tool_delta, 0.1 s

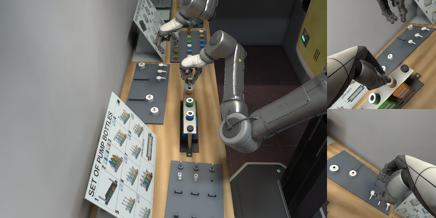R -5 678 1073, 0 100 -1, -100 0 4, 33, tips 15 26 134, 26 75 135, 7 75 135, -11 44 71. L 83 719 893, -3 100 0, 95 3 -30, 1, tips 17 -39 134, 17 -62 135, 7 -49 68, -11 -47 60. Base. Camera 1760, -3 70 71, 100 4 0

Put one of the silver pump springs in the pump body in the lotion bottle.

R501499499500500500501t500499500r500500499 L501500503500501500499t501492497i501507498m500500500r500500500 B500500500
